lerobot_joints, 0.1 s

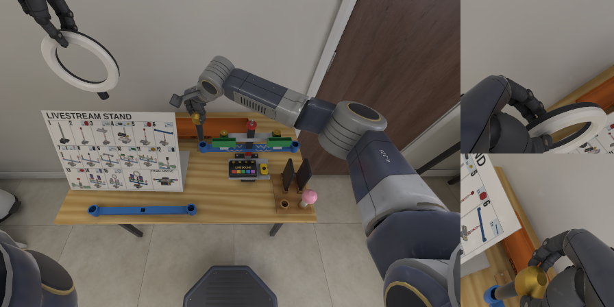R joints 1 76 -79 61 57 -58 25, 600 110 311, 0 0 -100, 80 60 0, 34, tips 15 21 124, 24 69 125, 6 70 126, -9 41 57, -21 40 52. L joints 55 98 -52 71 74 -92 14, 577 363 578, 0 0 -100, -100 -1 0, 16, tips 16 -30 125, 24 -61 126, 6 -61 125, -10 -43 56, -22 -42 51. Torso joints 713. Base. Head 0 55. Camera 108 2 803, 57 0 -82, 0 -100 0
{"right_j1.pos": 1.2, "right_j2.pos": 76.1, "right_j3.pos": -78.6, "right_j4.pos": 61.1, "right_j5.pos": 57.2, "right_j6.pos": -58.3, "right_j7.pos": 25.3, "right_grip.pos": 35, "right_thumb_x.pos": 14.8, "right_thumb_y.pos": 20.5, "right_thumb_z.pos": 124.1, "right_index_x.pos": 24.4, "right_index_y.pos": 69.5, "right_index_z.pos": 125.3, "right_middle_x.pos": 6.2, "right_middle_y.pos": 69.8, "right_middle_z.pos": 125.6, "right_ring_x.pos": -9.5, "right_ring_y.pos": 40.6, "right_ring_z.pos": 57.4, "right_little_x.pos": -21.3, "right_little_y.pos": 40.4, "right_little_z.pos": 52.4, "left_j1.pos": 54.9, "left_j2.pos": 97.6, "left_j3.pos": -52.4, "left_j4.pos": 71.3, "left_j5.pos": 74.2, "left_j6.pos": -92.1, "left_j7.pos": 13.8, "left_grip.pos": 17, "left_thumb_x.pos": 15.7, "left_thumb_y.pos": -29.6, "left_thumb_z.pos": 124.8, "left_index_x.pos": 23.8, "left_index_y.pos": -60.6, "left_index_z.pos": 125.6, "left_middle_x.pos": 5.9, "left_middle_y.pos": -61.0, "left_middle_z.pos": 125.1, "left_ring_x.pos": -9.9, "left_ring_y.pos": -43.3, "left_ring_z.pos": 55.6, "left_little_x.pos": -21.9, "left_little_y.pos": -42.2, "left_little_z.pos": 51.0, "t1.pos": 713.3, "forward.pos": 0.0, "left.pos": 0.0, "turn_left.pos": 0.0, "pan.pos": -0.1, "tilt.pos": 55.2}

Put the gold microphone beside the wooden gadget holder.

{"right_j1.pos": 4.4, "right_j2.pos": 79.8, "right_j3.pos": -76.6, "right_j4.pos": 68.5, "right_j5.pos": 59.8, "right_j6.pos": -64.3, "right_j7.pos": 25.9, "right_grip.pos": 20, "right_thumb_x.pos": 16.0, "right_thumb_y.pos": 38.2, "right_thumb_z.pos": 120.2, "right_index_x.pos": 23.1, "right_index_y.pos": 60.6, "right_index_z.pos": 123.3, "right_middle_x.pos": 6.0, "right_middle_y.pos": 60.8, "right_middle_z.pos": 122.9, "right_ring_x.pos": -10.4, "right_ring_y.pos": 41.5, "right_ring_z.pos": 56.7, "right_little_x.pos": -21.0, "right_little_y.pos": 40.4, "right_little_z.pos": 52.4, "left_j1.pos": 54.9, "left_j2.pos": 97.5, "left_j3.pos": -52.4, "left_j4.pos": 71.5, "left_j5.pos": 74.2, "left_j6.pos": -92.1, "left_j7.pos": 13.9, "left_grip.pos": 1, "left_thumb_x.pos": 20.3, "left_thumb_y.pos": -58.6, "left_thumb_z.pos": 113.7, "left_index_x.pos": 20.4, "left_index_y.pos": -41.4, "left_index_z.pos": 117.6, "left_middle_x.pos": 5.2, "left_middle_y.pos": -51.4, "left_middle_z.pos": 120.8, "left_ring_x.pos": -10.0, "left_ring_y.pos": -42.7, "left_ring_z.pos": 55.8, "left_little_x.pos": -21.4, "left_little_y.pos": -41.7, "left_little_z.pos": 51.3, "t1.pos": 713.9, "forward.pos": 0.0, "left.pos": 0.0, "turn_left.pos": 0.0, "pan.pos": -0.1, "tilt.pos": 55.2}
